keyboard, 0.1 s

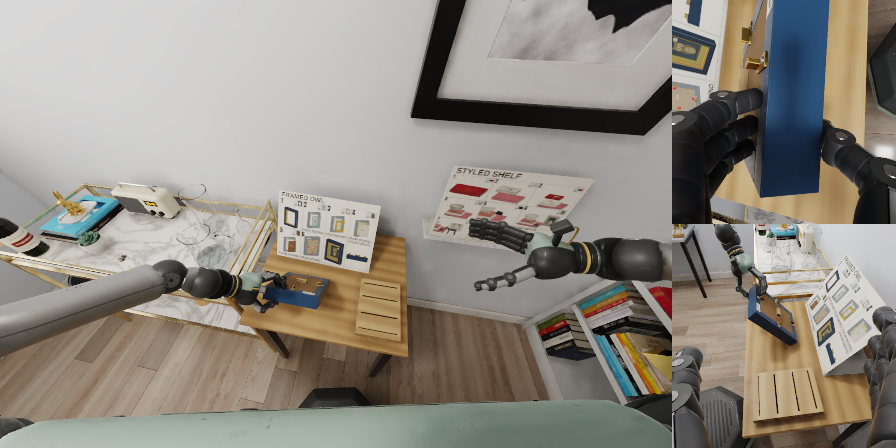R 315 414 277, -90 34 28, 27 -7 96, 126, tips 0 -75 145, 23 74 147, 0 74 147, -23 74 147. L -192 694 317, 57 79 24, -18 40 -90, 39, tips 0 30 144, 23 -24 145, 0 -27 146, -23 -31 147. Base. Camera 843, 0 75 66, 100 0 0

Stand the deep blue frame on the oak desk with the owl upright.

L> d3 r7 w15 k4 j1 x15
